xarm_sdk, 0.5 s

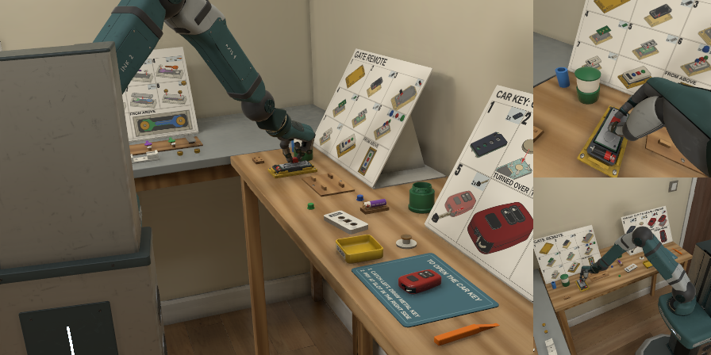R 489 -478 41, 48 4 -88, 13 -99 3, 3, tips 16 32 125, 16 56 126, 7 44 67. Base. Camera -1026 -207 514, 94 -12 -32, -15 -99 -7
arm.set_servo_cartesian([489.5, -478.5, 40.6, 178.1, -28.4, 8.4])
arm.set_gripper_position(30)
arm.move_thumb(16.4, 31.5, 124.6)
arm.move_index(15.9, 56.1, 126.1)
arm.move_middle(6.7, 43.8, 67.5)
base.move(0.0, 0.0, 0.0)

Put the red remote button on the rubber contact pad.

arm.set_servo_cartesian([488.7, -477.6, 36.3, 178.0, -28.4, 8.4])
arm.set_gripper_position(0)
arm.move_thumb(17.6, 38.8, 122.8)
arm.move_index(17.0, 49.1, 124.1)
arm.move_middle(6.6, 43.7, 67.0)
base.move(-0.1, 0.0, 0.0)
